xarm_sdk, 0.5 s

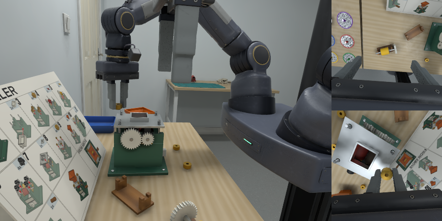R 527 -62 188, 0 0 -100, 82 58 0, 25. L 438 269 325, 0 0 -100, 0 -100 0, 110. Base. Camera 490 553 345, -16 -95 -27, -99 15 6
right.set_servo_cartesian([527.1, -62.5, 187.7, 179.9, 0.3, 125.2])
right.set_gripper_position(191)
left.set_servo_cartesian([438.2, 269.2, 324.8, 179.9, 0.1, 0.0])
left.set_gripper_position(850)
base.move(0.0, 0.0, 0.0)

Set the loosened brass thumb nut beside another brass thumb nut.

right.set_servo_cartesian([546.4, -165.0, 148.4, 180.0, 0.1, 108.9])
right.set_gripper_position(94)
left.set_servo_cartesian([438.3, 268.5, 324.9, 179.9, 0.2, 0.0])
